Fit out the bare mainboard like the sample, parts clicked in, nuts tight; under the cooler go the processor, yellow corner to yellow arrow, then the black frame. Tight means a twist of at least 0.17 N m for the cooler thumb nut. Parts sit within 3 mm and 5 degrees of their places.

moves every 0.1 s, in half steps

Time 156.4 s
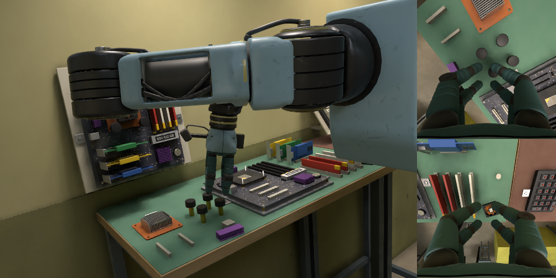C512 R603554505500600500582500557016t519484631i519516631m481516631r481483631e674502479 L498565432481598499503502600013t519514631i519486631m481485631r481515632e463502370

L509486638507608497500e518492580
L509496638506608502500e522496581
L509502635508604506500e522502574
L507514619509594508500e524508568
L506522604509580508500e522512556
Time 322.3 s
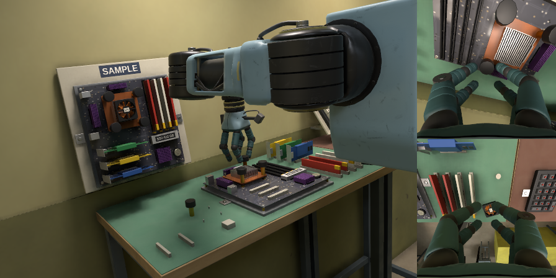C512 R603554505500600500582500557016t519484631i519516631m481516631r481483631e675502479 L516567491500600500438500421030t519523631i519477631m481477631r481522631e492503418

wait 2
L499498497500502500500t500495500i500504500m500505500r500496500
L499498497500504500500
Lt500495500i500504500m500505500
L501500498500512500500t500495500i500504500m500505500r500496500
L506500502500550500500t499500500i500499500r500496500
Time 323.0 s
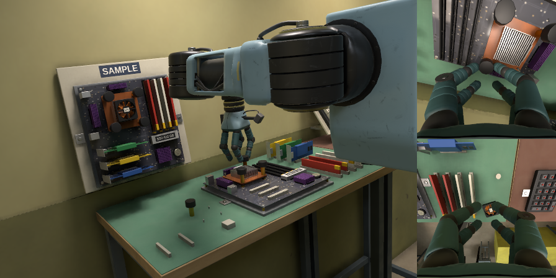C512 R603554505500600500582500557016t519484631i519516631m481516631r481483631e675502479 L516567491500600500436500423022t519518632i519480631m481483631r481518631e492503418

L513500506500596500500t500498500i500501500m500501500r500500501
L519500508500634500500t500485494i500522491m500520491r500481492
L524500507500652500500t500473486i500539477m500536477r500465478
L526498501500660500500t500468481i500543470m500539470r500461471
L527498497500664500500t500473485i500539475m500526481r500474481
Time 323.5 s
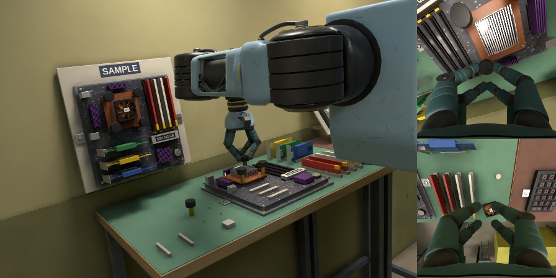C512 R603554505500600500582500557016t519484631i519516631m481516631r481483631e675502479 L519567492500600500400500493018t519516631i519482630m481496626r481506626e495504420

L527498489500666500500t500475486i500536478m500523484r500477484
L526498484500666500500t500476488i500535480m500521486r500478486
L520498478500664500500t500477488i500534480m500520486r500479486
L515498474500664500500r500479487
L510498471500664500500i500534481
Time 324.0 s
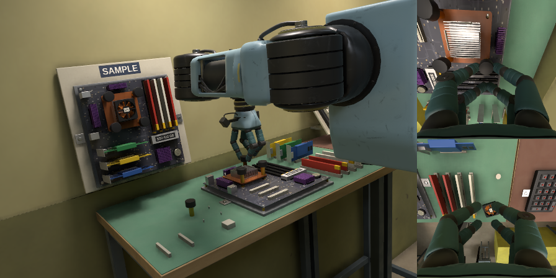C512 R603554505500600500582500557016t519484631i519516631m481516631r481483631e675502479 L524567490500600500451500587018t519516630i519482630m481496626r481506627e494504419

L506498470500666500500
L499498470500666500500t499476488i500535480m500521486r500478486
L493498471500664500500
L487498474500664500500
L483498476500664500500
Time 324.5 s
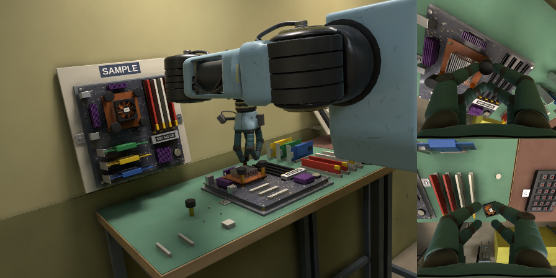C512 R603554505500600500582500557016t519484631i519516631m481516631r481483631e675502479 L524567485500600500557500582018t519516630i519482630m481496626r481506627e490504416

L478498480500666500500
L476498486500666500500
L474498492500664500500
L472498498500664500500
L473498503500664500500
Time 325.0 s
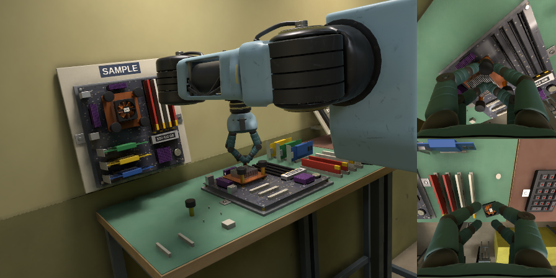C512 R603554505500600500582500557016t519484631i519516631m481516631r481483631e675502479 L519567483500600500599500484018t518516630i519482630m481496626r481506627e487505414

L476498510500666500500
L480498515500666500500
L483498517500666500500
L490498522500664500500
L494498523503656499500
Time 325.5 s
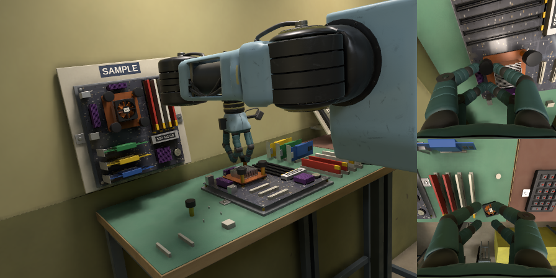C512 R603554505500600500582500557016t519484631i519516631m481516631r481483631e675502479 L515567486500600500528500404018t518516630i519482630m481496626r481506627e488505415

L497498515503616499500
L499498509
L499498502500528500500
hold
hold
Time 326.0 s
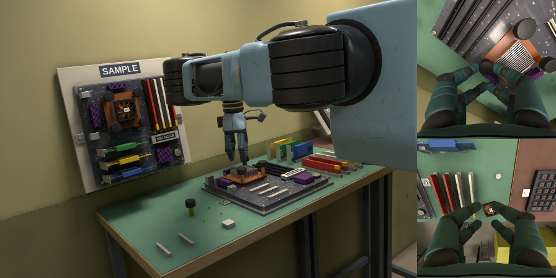C512 R603554505500600500582500557016t519484631i519516631m481516631r481483631e675502479 L515567488500600500477500403018t518516630i519482630m481496626r481506627e490506416

hold
hold
L499498497500496500500t500488495i500519492m500511494r500489494
L498498496500486500500t500501500i500501500m500499500r500499500
L500498490500446500500t500502500i500498500m500498500r500502500
L500498483500402500500t500503500i500496500m500496500r500504500
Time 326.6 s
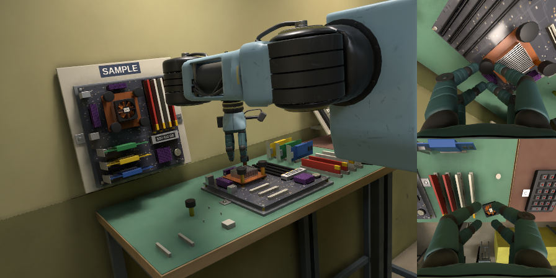C512 R603554505500600500582500557016t519484631i519516631m481516631r481483631e675502479 L515567488500600500491500400023t518519631i519481631m481493627r481508627e490506416

L503500475500364500500t500504500i500494500m500491501r500509501
L509500472500346500500t500505500m500488503r500511503
L513500475500338500500t500503500i500498500m500488503r500511503
L518498478500336500500t500501500m500491503
L521498483501336498500i500501500m500494502r500505501e497494498
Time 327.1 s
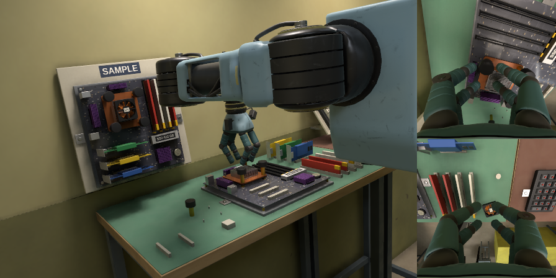C512 R603554505500600500582500557016t519484631i519516631m481516631r481483631e675502479 L517567484500600500581500442032t518524631i519476631m481480630r481520630e487505414

L524498487501336498500r500503501e500494500
L525498493501334498500e507494507
L526498498500334500500e514496512
L524498504498334499500m500499500r500501500
L522500510500336500500
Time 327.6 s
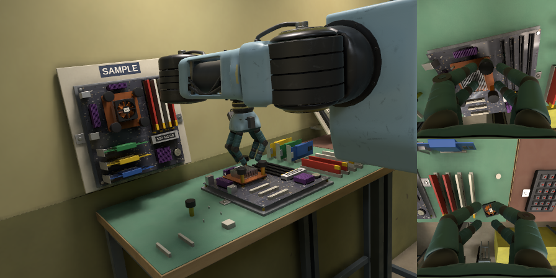C512 R603554505500600500582500557016t519484631i519516631m481516631r481483631e675502479 L522567484500600500588500548031t518524631i519477631m481478631r481522631e488504415

L519500515500336500500
L515500517500336500500
L509498518501334498500
L504498522501334498500
L497498522500334500500
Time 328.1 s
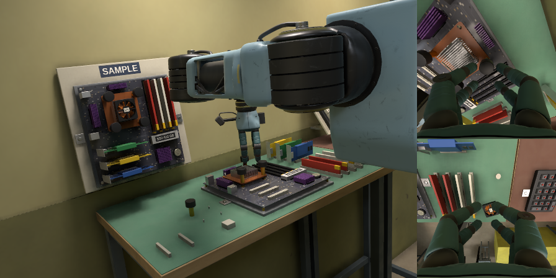C512 R603554505500600500582500557016t519484631i519516631m481516631r481483631e675502479 L524567488500600500494500600031t518524631i519477631m481477631r481523631e492504418

L492498522500334500500
L487498518500336500500
L481498516500336500500
L478500511500336500500
L475500507500336500500
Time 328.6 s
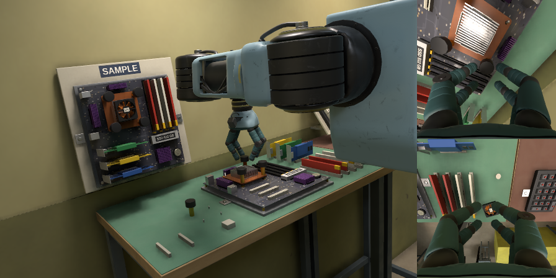C512 R603554505500600500582500557016t519484631i519516631m481516631r481483631e675502479 L522567492500600500408500538031t518524631i519477631m481477631r481523631e495505420

L474500499500334500500
L473498496500334500500
L474498489500334500500
L479498485500344500500
L485498487500386500500
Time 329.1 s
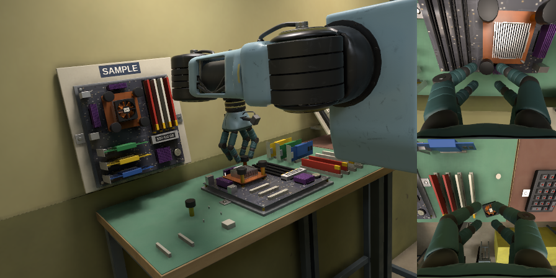C512 R603554505500600500582500557016t519484631i519516631m481516631r481483631e675502479 L517567491500600500424500435031t518524631i519477631m481477631r481523631e493504418

L492498490500434500500
hold
hold
hold
hold
L499500497500502500500t500496500i500504500m500505500r500496500
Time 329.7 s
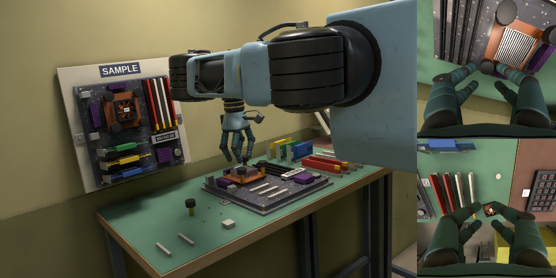C512 R603554505500600500582500557016t519484631i519516631m481516631r481483631e675502479 L516567490500600500438500421031t518523631i519477631m481477631r481523631e492504418

L499500497502504501500
Lt500496500i500504500r500496500
L501498498500512500500t500496500i500504500m500505500r500496500
L505498503500550500500t500501500i500504500m500504500r500496500
L513498506500596500500t500501500i500499500r500496500
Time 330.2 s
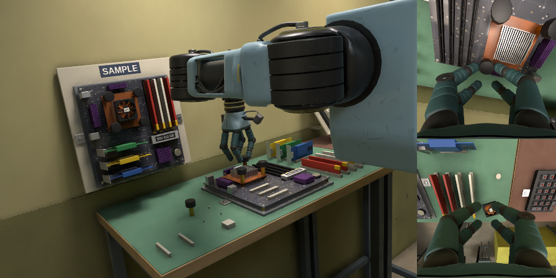C512 R603554505500600500582500557016t519484631i519516631m481516631r481483631e675502479 L516567491500600500428500431023t518520631i519481631m481484631r481517631e493504418

L519498508500634500500t500486495i500521492m500519492r500481492
L524498504500652500500t500472486i500539476m500536476r500464477
L524498500500660500500t500464477i500548460m500543461r500457462
L525498495500664500500t500467479i500546463m500534470r500467471
L524498490500666500500t500468481i500546464m500533472r500467473
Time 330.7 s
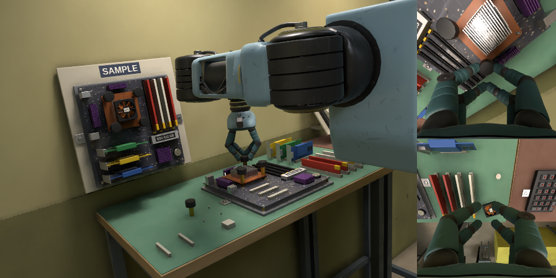C512 R603554505500600500582500557016t519484631i519516631m481516631r481483631e675502479 L521567492500600500404500527017t518517629i519483630m481496626r481505626e495505420

L523496484500666500500i500545465m500532473r500468474
L519496479502664501500t500469482i500545466
L514498476500664500500m500532474
L509498472500664500500r500469475
L505498472500666500500m500531474
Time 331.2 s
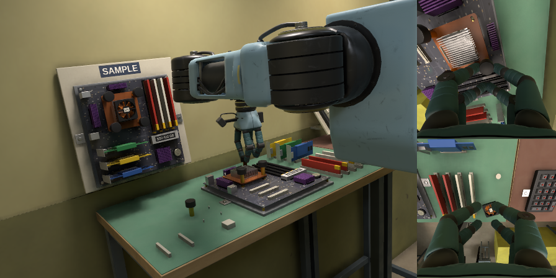C512 R603554505500600500582500557016t519484631i519516631m481516631r481483631e675502479 L524567488500600500482500598017t518517630i519483630m481496626r481505626e493505419

L499496470500666500500
L493496471502666501500
L487496474500664500500
L482498478500664500500
L478496482500664500500
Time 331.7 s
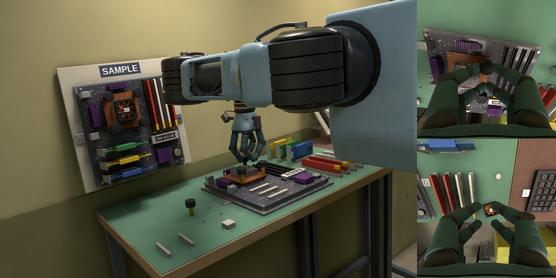C512 R603554505500600500582500557016t519484631i519516631m481516631r481483631e675502479 L522567484500600500581500558017t518517630i519483630m481496626r481505626e489505415

L476496486501664498500
L474496492501664498500t500470483i500544467m500531475r500469476
L474498499501666498500
L475496505502666501500
L477496508502666501500
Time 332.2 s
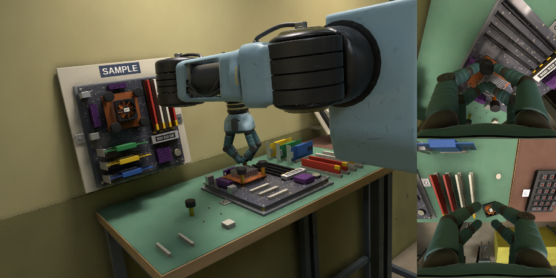C512 R603554505500600500582500557016t519484631i519516631m481516631r481483631e675502479 L518567483500600500588500452017t518517630i519483630m481496626r481505626e487505413

L481496514502666501500
L485496519500664500500
L490496522500664500500
L495496521500656500500
L499496516501616498500
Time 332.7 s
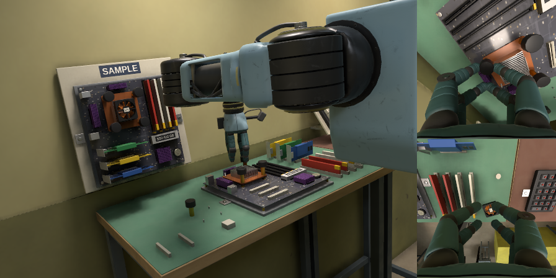C512 R603554505500600500582500557016t519484631i519516631m481516631r481483631e675502479 L515567488500600500497500400017t518517630i519483630m481496626r481505626e489506415

L500496507501568498500
hold
hold
hold
hold
L499496497500496500500t500484494i500526488m500517490r500483490
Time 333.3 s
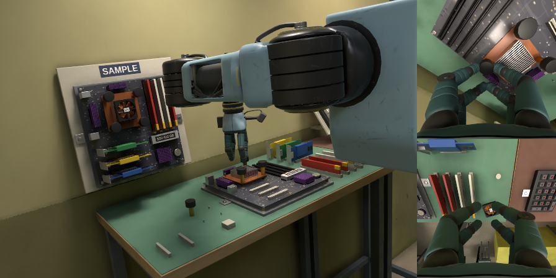C512 R603554505500600500582500557016t519484631i519516631m481516631r481483631e675502479 L515567489500600501478501403018t518517630i519483630m481496626r481505626e490506416

L499496494500488500500t501500500i500499500m500499500r500499500
L498496489500448500500t500502500i500498500m500498500r500502500
L501498481500404500500t500504500i500496500m500496500r500504500
L504498476498364499500e486492488
L508500474498346499500
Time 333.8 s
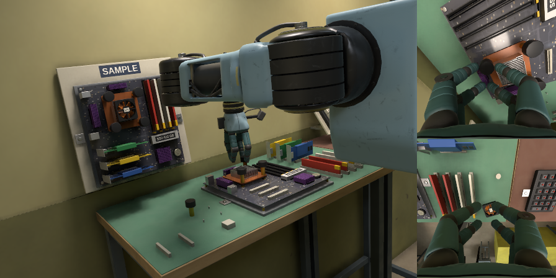C512 R603554505500600500582500557016t519484631i519516631m481516631r481483631e675502479 L516567486500600500528500404026t519521630i519479631m481491627r481509627e488506415

L513500475498338499500t499500500i500498500m500492502r500508502
L516498477500336500500t500500501m500489503r500510503
L520498482500336500500t500501500m500489503r500511503
L524498487500334500500t500501500i500499500m500492502
L525500493501334498500t500501500r500505501
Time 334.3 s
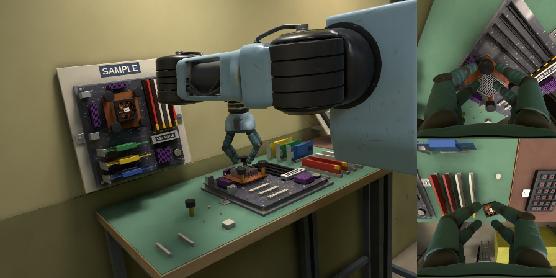C512 R603554505500600500582500557016t519484631i519516631m481516631r481483631e675502479 L519567483500600500599500483029t518522630i519477631m481480630r481520630e487504414

L526500498501334498500m500497501r500503501
L524500504500334500500m500498501
L523498509500336500500
L519498515500336500500
L515498517500336500500
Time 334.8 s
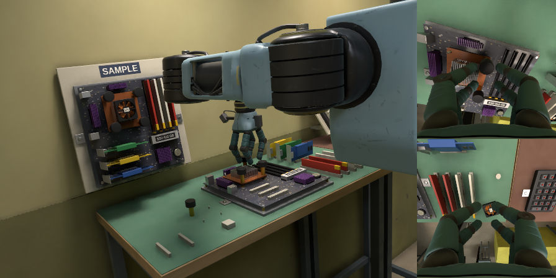C512 R603554505500600500582500557016t519484631i519516631m481516631r481483631e674502479 L524567485500600500558500581030t518523631i519477631m481477631r481522631e489504416

L510498521501334498500
L504498522501334498500
L499498523501334498500
L492500522500336500500
L486500520500336500500
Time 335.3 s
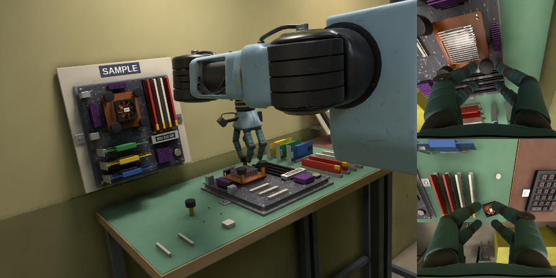C512 R603554505500600500582500557016t519484631i519516631m481516631r481483631e674502479 L524567490500600500451500587030t518523631i519477631m481477631r481522631e494505419

L481500516500336500500
L478498511500334500500
L475498505500334500500
L474498499500334500500
L472498495500336500500
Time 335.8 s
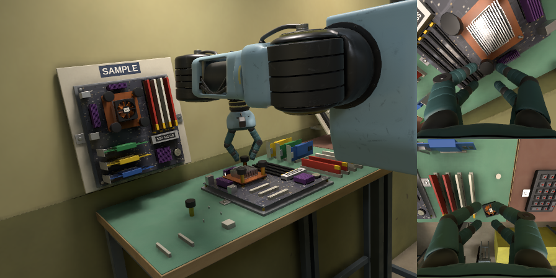C512 R603554505500600500582500557016t519484631i519516631m481516631r481483631e674502479 L519567492500600500400500494030t518523631i519477631m481477631r481522631e495505420

L475498490500336500500
L479498485500344500500
L485498487500384500500
hold
hold
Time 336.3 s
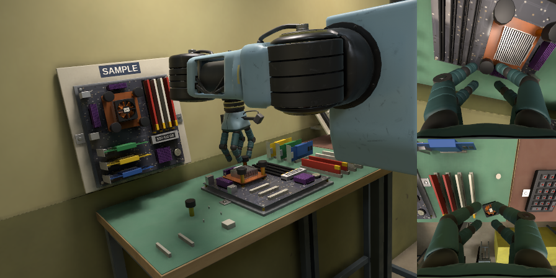C512 R603554505500600500582500557016t519484631i519516631m481516631r481483631e675502479 L516567491500600500437500422030t518523631i519477631m481477631r481522631e492504418

hold
hold
hold
L499500497500502500500t500496500i500505500m500505500r500496500
L499500497500504500500
Lt500496500m500505500
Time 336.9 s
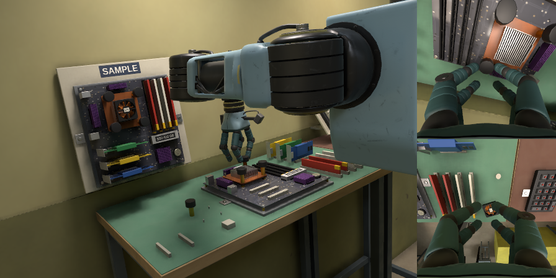C512 R603554505500600500582500557016t519484631i519516631m481516631r481483631e675502479 L516567491500600500437500422023t518520631i519481631m481481631r481519631e492504418

L502498497500510500500t500496500i500505500m500505500r500496500
L506498502501550498500t500501500i500499500r500496500
L513498506503596499500t501500500i500501500m500501500r500499500
L519500508502634501500t500486495i500522491m500520491r500481492
L524500504502652501500t500472486i500541475m500537475r500464477
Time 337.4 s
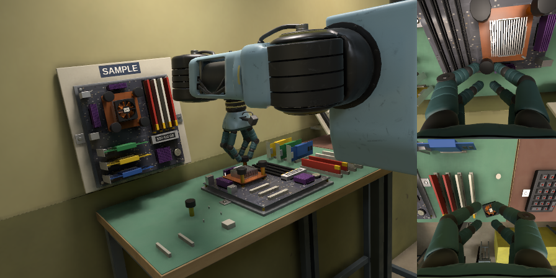C512 R603554505500600500582500557016t519484631i519516631m481516631r481483631e675502479 L518567492500600500408500462019t519518631i519483631m481493628r481509628e494505419

L524498500500660500500t500464477i500549459m500544461r500456462
L525498495500664500500t500467480i500546463m500533471r500467472
L525498488500666500500t500469482i500545466m500531475r500468475
L523498484502666501500i500545467r500469476
L519498479502664501500t500470483i500544468m500530476
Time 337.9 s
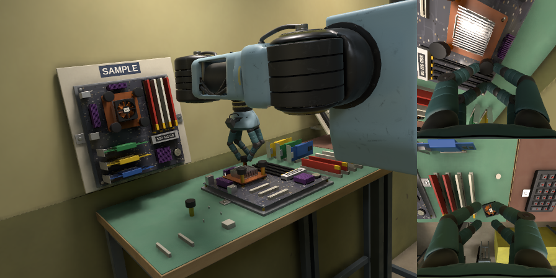C512 R603554505500600500582500557016t519484631i519516631m481516631r481483631e675502479 L523567491500600500425500566018t519517630i519483631m481496626r481506626e495505420

L514498476502664501500r500470477
L509498472500664500500t500471484i500543469m500529477r500470478
L503498471500666500500
L496498471500666500500m500529478r500471478
L492498473502664501500i500543470e479490485
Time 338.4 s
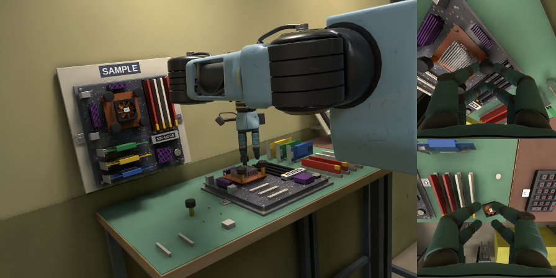C512 R603554505500600500582500557016t519484631i519516631m481516631r481483631e675502479 L524567486500600500527500596018t519517630i519483631m481496626r481506626e492505417

L485498475502664501500m500528478e480492484
L482498478502664501500t500472485i500542471r500472479
L478498482500666500500
L475496487500666500500
L473496493500664500500m500528479
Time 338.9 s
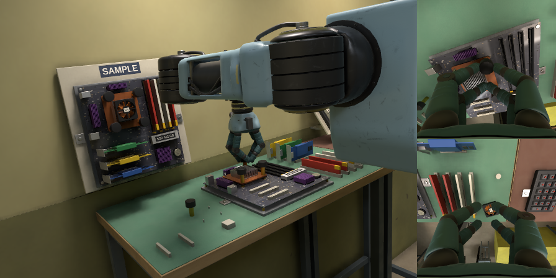C512 R603554505500600500582500557016t519484631i519516631m481516631r481483631e674502479 L521567483500600500598500518018t519517630i519483631m481496626r481506627e488504414

L474498499500664500500
L474498506500664500500
L476498510501664498500
L480496515501666498500
L485496519503666499500
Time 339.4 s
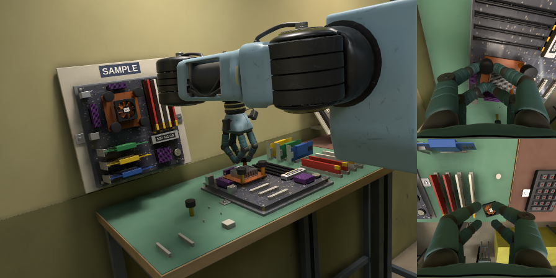C512 R603554505500600500582500557016t519484631i519516631m481516631r481483631e675502479 L516567485500600500559500419018t519517630i519483631m481496626r481506627e487505414

L490496522502666501500
L495496521502656501500
L499496516500614500500
L502496508500566500500
hold
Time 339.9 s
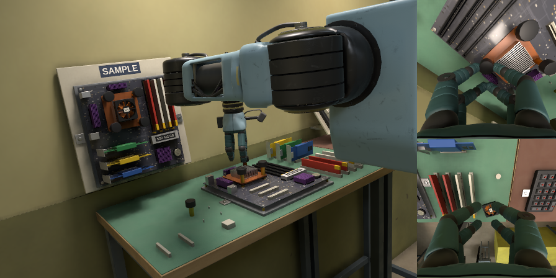C512 R603554505500600500582500557016t519484631i519516631m481516631r481483631e675502479 L515567488500600500480500402018t519517630i519483631m481496626r481506627e490506416

hold
L499496497
Lt500477490i500536479m500522486r500479487
Lt500483493i500528486m500514492r500486492
Lt500491497i500515494m500507496r500493496
L499498497500496500500t500499500i500501500m500501500r500499500
L500498493500470500500t500502500i500498500m500498500r500502500
L500498486501426498500t500503500i500496500m500497500r500503500
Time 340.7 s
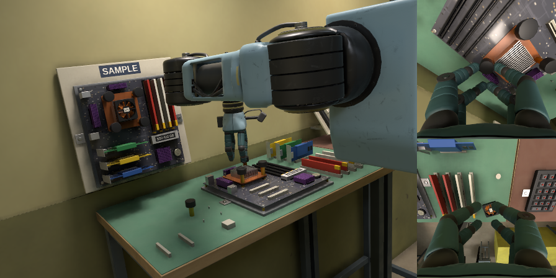C512 R603554505500600500582500557016t519484631i519516631m481516631r481483631e675502479 L515567489500600500482500402022t519519631i519481631m481494627r481508627e490505416

L501498477501382498500t500503499i500496499m500497499r500503499
L505498475501354498500i500497500
L509498472498342499500m500495501r500505501
L514500476498336499500t500500501m500490503r500509503
L519500479498336499500t500500501m500489504r500510504
